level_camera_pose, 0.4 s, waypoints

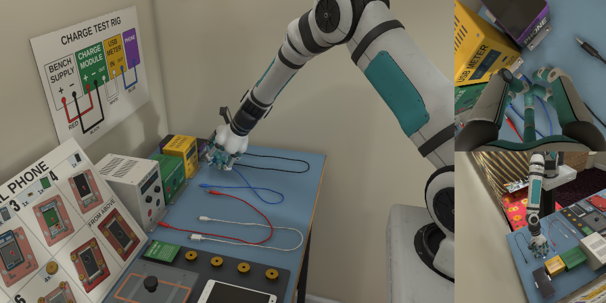R -57 609 1013, -47 84 27, 73 54 -41, 0, tips 0 -2 128, 19 -6 147, 8 6 133, -9 9 132, -20 -6 147. Base. Camera 647, -2 50 87, 100 4 0
R486652503453584527573554459000t500500500i500500500m500500500r500500500l500500500 B500500500

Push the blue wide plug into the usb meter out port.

R476652506451583527572556460000t500503498m492494493r505496494
